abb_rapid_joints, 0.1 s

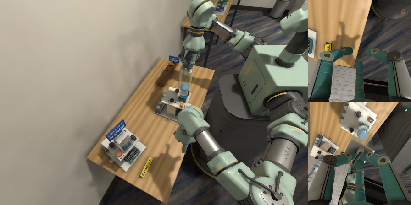R joints 114 22 -70 102 -113 130 62, 410 -41 421, 9 13 -99, -93 36 -4, 6, tips 0 -18 146, 7 4 145, -5 4 146. L joints 106 56 -102 119 -115 105 -128, 423 272 199, 0 0 -100, -92 -40 0, 35, tips 0 26 146, 22 -13 146, -22 -13 146. Torso joints 306. Base. Camera 494 548 884, 11 -60 -79, -99 -9 -7
T_ROB_R: MoveAbsJ [114.0,22.0,-70.4,102.0,-112.9,129.9,61.8], vmax, fine, tool0;
T_ROB_R: g_MoveTo 5.7;
T_ROB_R: Set_thumb [0.0,-17.5,146.4];
T_ROB_R: Set_index [7.4,3.9,144.6];
T_ROB_R: Set_middle [-5.3,4.0,145.9];
T_ROB_L: MoveAbsJ [106.2,55.9,-101.9,119.2,-114.8,105.0,-127.6], vmax, fine, tool0;
T_ROB_L: g_MoveTo 35.5;
T_ROB_L: Set_thumb [0.0,25.8,146.3];
T_ROB_L: Set_index [22.4,-13.0,146.4];
T_ROB_L: Set_middle [-22.1,-12.8,146.3];
Set_torso [305.9];
Set_base [0.0,0.0,0.0];

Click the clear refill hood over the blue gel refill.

T_ROB_R: MoveAbsJ [113.7,22.1,-70.4,102.4,-112.9,129.8,62.0], vmax, fine, tool0;
T_ROB_R: g_MoveTo 0.0;
T_ROB_R: Set_thumb [0.0,1.4,136.4];
T_ROB_R: Set_index [0.4,-6.1,138.6];
T_ROB_R: Set_middle [6.7,-13.1,133.9];
T_ROB_L: g_MoveTo 36.3;
T_ROB_L: Set_index [22.6,-13.3,146.5];
T_ROB_L: Set_middle [-22.3,-13.1,146.4];
